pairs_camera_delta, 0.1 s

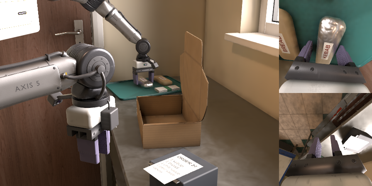R -87 114 634, 2 95 31, 40 -29 87, 30. L 20 -62 1613, 2 95 31, -92 13 -36, 71. Base. Camera 466, -2 -95 -31

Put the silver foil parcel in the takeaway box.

R: position x=+0 y=+0 z=+0 | L: position x=+0 y=+6 z=+1 rotation rx=+0.1 ry=+0.0 rz=-0.1 | base forward=+0 left=+0 turn_left=+0.0
